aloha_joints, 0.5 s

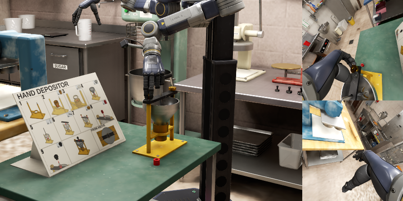R joints 61 96 -62 108 77 -89 45, 482 -239 1198, 0 0 -100, 100 0 0, 96, tips 15 -12 123, 21 106 124, 4 106 125, -13 107 122, -28 104 102. L joints 88 102 -109 112 57 -77 110, 363 495 1012, 0 0 -100, -21 -98 0, 21, tips 17 -29 124, 24 -64 125, 7 -65 125, -9 -40 61, -20 -39 55. Torso joints 645. Base. Camera 764 2041 1419, -25 -93 -26, -97 26 0
[1.542, 1.786, -1.910, 1.951, 0.997, -1.340, 1.920, 0.22, 0.017, -0.029, 0.124, 0.024, -0.064, 0.125, 0.007, -0.065, 0.125, -0.009, -0.040, 0.061, -0.020, -0.039, 0.055, 1.066, 1.668, -1.080, 1.882, 1.339, -1.560, 0.793, 1.00, 0.015, -0.012, 0.123, 0.021, 0.106, 0.124, 0.004, 0.106, 0.125, -0.013, 0.107, 0.122, -0.028, 0.104, 0.102, 0.645, 0.000, 0.000, 0.000]

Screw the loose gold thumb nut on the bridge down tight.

[1.851, 1.775, -1.893, 1.972, 1.069, -0.739, 0.988, 0.06, 0.016, -0.049, 0.117, 0.023, -0.056, 0.122, 0.006, -0.056, 0.122, -0.009, -0.041, 0.057, -0.021, -0.040, 0.052, 1.063, 1.671, -1.079, 1.877, 1.341, -1.561, 0.791, 1.00, 0.015, -0.012, 0.123, 0.021, 0.106, 0.124, 0.004, 0.106, 0.125, -0.013, 0.107, 0.122, -0.028, 0.104, 0.102, 0.643, 0.000, 0.000, 0.000]
